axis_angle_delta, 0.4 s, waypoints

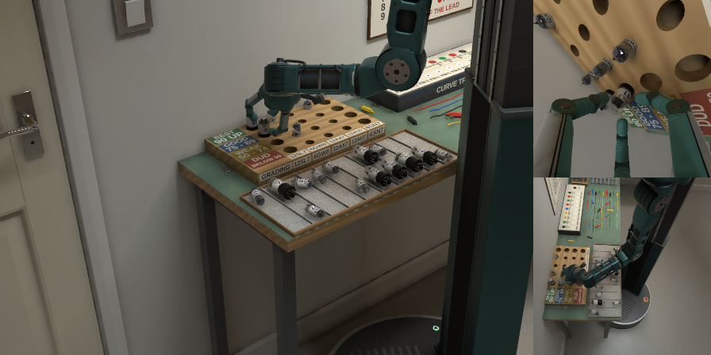R 358 -283 87, 27 -50 -82, 60 75 -26, 45, tips 0 -31 152, 27 15 152, -27 15 152. Base. Camera 450 1356 859, -4 -87 -49, -100 8 -4

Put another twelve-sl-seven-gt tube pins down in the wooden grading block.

position: 0.1 6.2 2.3; rotation: 0.89 0.45 0.12 22.4; gripper: 4.5; thumb: 0.0 0.1 0.0; index: -0.1 0.0 0.0; middle: 0.0 0.0 0.0
base: 0.0 0.0 0.0
